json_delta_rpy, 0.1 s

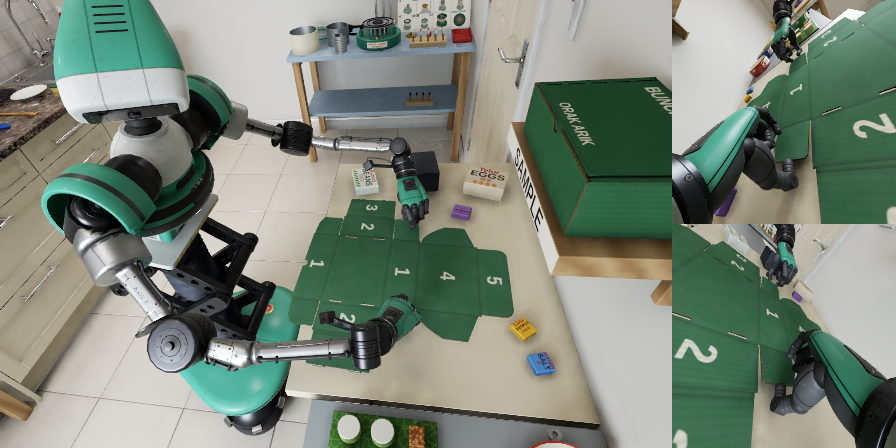R 635 -175 13, 9 23 -97, 34 91 24, 26, tips 15 18 107, 16 75 107, 6 44 74, -10 40 66, -21 39 60. L 641 155 14, 9 -23 -97, -32 92 -25, 26, tips 16 -18 107, 16 -74 107, 6 -43 74, -10 -40 66, -21 -39 59. Base. Camera 681 -636 784, -23 69 -69, 97 20 -11

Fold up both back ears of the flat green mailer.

{"right": {"position": {"x": -0.7, "y": 2.9, "z": 6.5}, "grip": 0.24}, "left": {"position": {"x": 0.0, "y": -2.7, "z": 5.5}, "rotation": {"roll": 0.1, "pitch": 0.3, "yaw": 0.0}, "grip": 0.24}}
